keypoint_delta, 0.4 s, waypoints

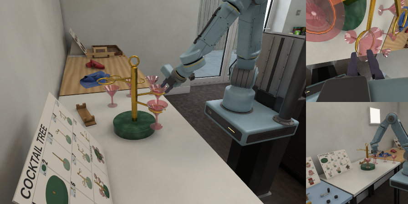R 72 334 829, -44 81 39, -60 -59 54, 22. Camera 524, 1 43 90, 100 -3 0

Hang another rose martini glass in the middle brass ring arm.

R485464518508500508512500513
